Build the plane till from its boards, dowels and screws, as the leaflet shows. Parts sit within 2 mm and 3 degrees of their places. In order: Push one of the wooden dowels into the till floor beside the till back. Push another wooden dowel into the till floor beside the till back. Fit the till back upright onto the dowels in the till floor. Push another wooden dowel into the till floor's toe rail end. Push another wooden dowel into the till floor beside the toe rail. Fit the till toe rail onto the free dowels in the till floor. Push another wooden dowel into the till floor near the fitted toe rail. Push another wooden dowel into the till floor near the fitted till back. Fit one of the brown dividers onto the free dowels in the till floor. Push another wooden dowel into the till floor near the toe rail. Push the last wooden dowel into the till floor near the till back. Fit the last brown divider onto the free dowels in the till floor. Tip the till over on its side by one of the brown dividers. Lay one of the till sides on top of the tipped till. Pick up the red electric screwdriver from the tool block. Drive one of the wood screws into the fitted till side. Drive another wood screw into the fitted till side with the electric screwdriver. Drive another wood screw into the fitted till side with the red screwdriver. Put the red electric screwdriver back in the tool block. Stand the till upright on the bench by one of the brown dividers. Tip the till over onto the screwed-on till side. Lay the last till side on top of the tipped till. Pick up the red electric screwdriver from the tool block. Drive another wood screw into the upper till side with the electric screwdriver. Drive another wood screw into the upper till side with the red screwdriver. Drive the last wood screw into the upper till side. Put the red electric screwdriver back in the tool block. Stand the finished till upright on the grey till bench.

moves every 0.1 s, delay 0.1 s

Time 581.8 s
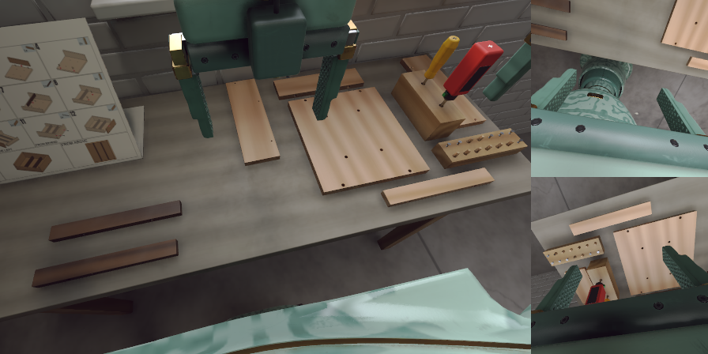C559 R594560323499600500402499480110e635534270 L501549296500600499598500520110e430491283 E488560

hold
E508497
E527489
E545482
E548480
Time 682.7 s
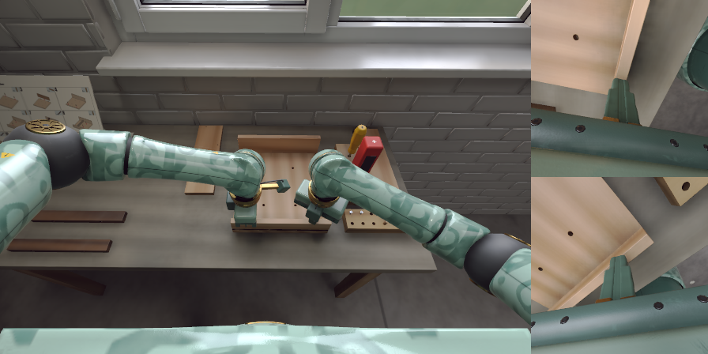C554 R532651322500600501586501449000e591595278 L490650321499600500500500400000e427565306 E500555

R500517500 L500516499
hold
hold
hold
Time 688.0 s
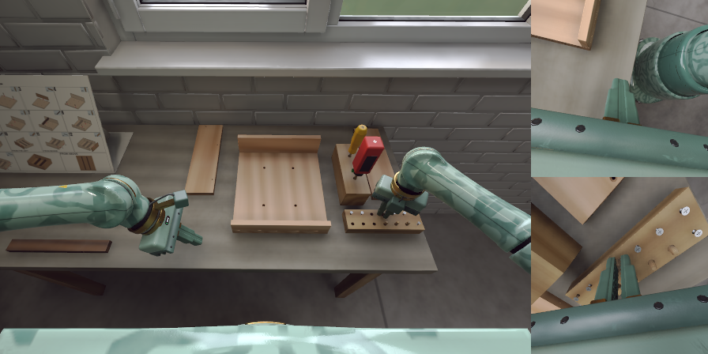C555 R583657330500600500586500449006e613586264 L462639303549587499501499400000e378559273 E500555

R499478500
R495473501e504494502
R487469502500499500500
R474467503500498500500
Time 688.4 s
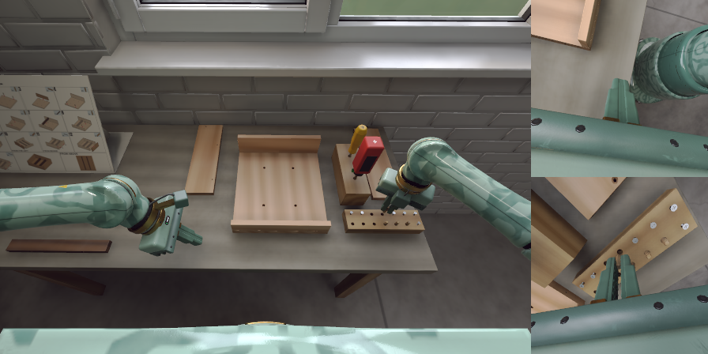C555 R583649330500600500586500449006e615584265 L462639303549587499501499400000e377559273 E500555

R463467503499497500500
R454469504499496500500
R449472505500495500500
R445477506500495500500
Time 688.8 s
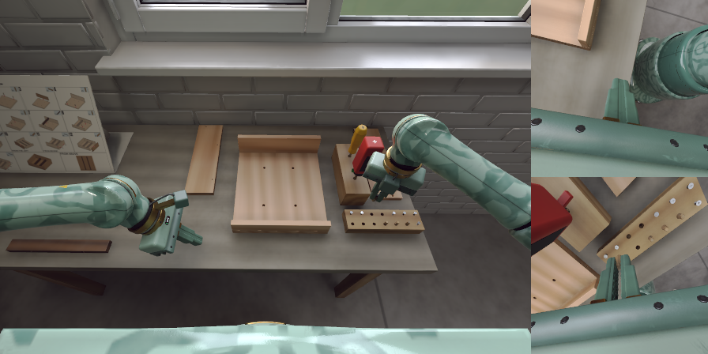C555 R568635331500600500588500453006e612582273 L462639303549587499501499400000e378559273 E500555

R442483506500495500500
R439491507500494500500e459504529
R437498507500494501500e453507525
R435508506500494501500e448510520
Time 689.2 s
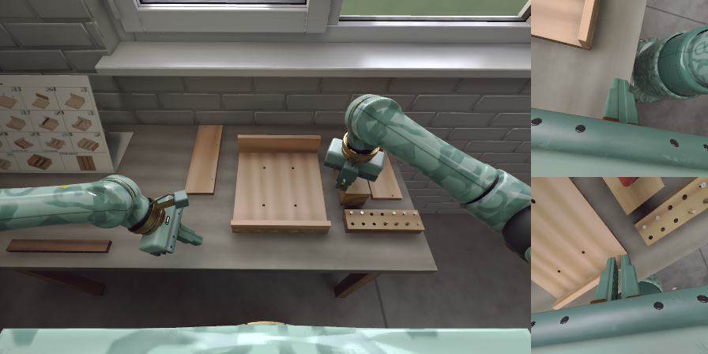C555 R541628334500600500592500461006e593583288 L462639303549587499501499400000e378559273 E500555

R436517506500495500500e445511515
R439526506500495500500
R442531506501495501500
R449536505501495501500
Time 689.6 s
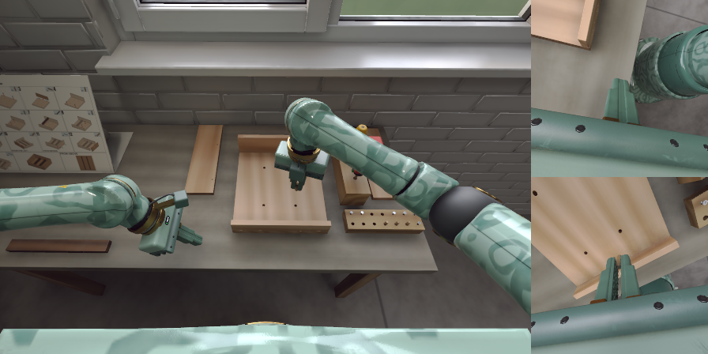C555 R517634337501600499595499468006e575586293 L462639303549587499501499400000e378559273 E500555

R460537504501496501500
R475531503
R488522501502499501500
R497512500
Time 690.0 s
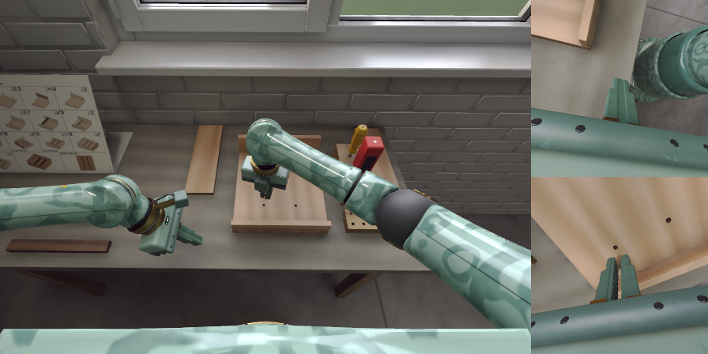C555 R500648338501600499596499473006e556588292 L462639303549587499501499400000e378559273 E500555

hold
R501500500500500500500
hold
R500500500
R500503500
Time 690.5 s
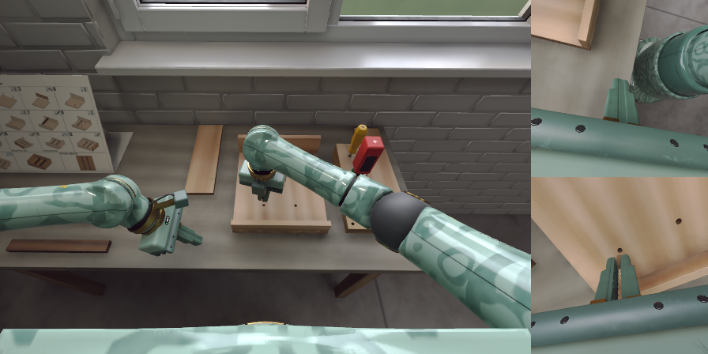C555 R499651338500600500596500474006e555588292 L462639303549587499501499400000e378559273 E500555

R500506499
R501510499
R501512499
R501511500
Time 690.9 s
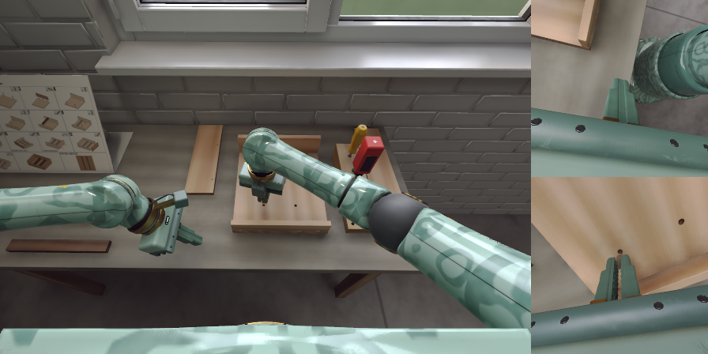C555 R499653338500600500596500474006e554589291 L462639303549587499501499400000e378559273 E500555

R500510500
R500509500
R500509499
R500510500
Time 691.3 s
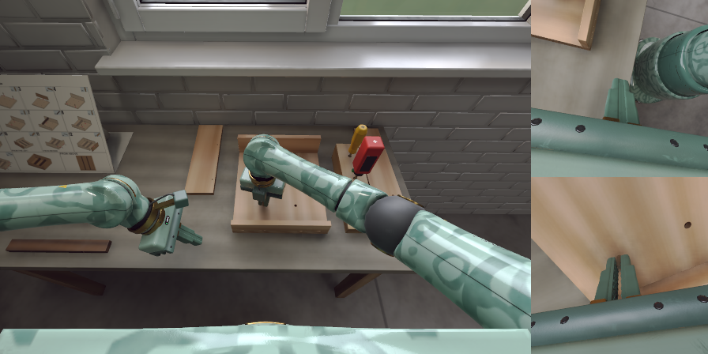C555 R499658338500600500596500474006e552589291 L462639303549587499501499400000e378559273 E500555

R500513500499500500500
R500513500
R500512500
hold
